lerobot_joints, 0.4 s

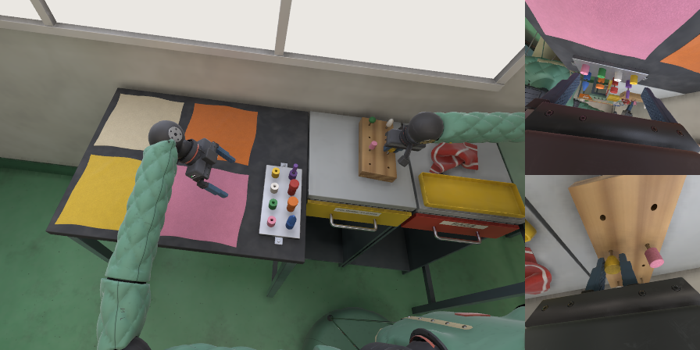R joints 104 37 -92 120 -97 94 -80, 689 -64 914, 32 -11 -94, 31 95 0, 25. L joints 95 81 -83 99 138 -98 -82, 631 516 963, -22 -67 -70, 95 -31 0, 110. Torso joints 451. Base. Camera 196 549 1709, 49 -16 -86, -19 -98 7
{"right_j1.pos": 103.7, "right_j2.pos": 36.7, "right_j3.pos": -92.0, "right_j4.pos": 119.6, "right_j5.pos": -97.4, "right_j6.pos": 93.5, "right_j7.pos": -80.1, "right_grip.pos": 22, "left_j1.pos": 94.9, "left_j2.pos": 80.8, "left_j3.pos": -83.0, "left_j4.pos": 98.6, "left_j5.pos": 138.1, "left_j6.pos": -97.9, "left_j7.pos": -81.9, "left_grip.pos": 100, "t1.pos": 450.9, "forward.pos": 0.0, "left.pos": 0.0, "turn_left.pos": 0.0}

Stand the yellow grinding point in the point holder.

{"right_j1.pos": 105.2, "right_j2.pos": 36.5, "right_j3.pos": -90.6, "right_j4.pos": 118.9, "right_j5.pos": -95.3, "right_j6.pos": 94.9, "right_j7.pos": -80.8, "right_grip.pos": 18, "left_j1.pos": 94.9, "left_j2.pos": 80.8, "left_j3.pos": -83.0, "left_j4.pos": 98.7, "left_j5.pos": 138.1, "left_j6.pos": -97.9, "left_j7.pos": -81.9, "left_grip.pos": 100, "t1.pos": 451.0, "forward.pos": 0.0, "left.pos": 0.0, "turn_left.pos": 0.0}
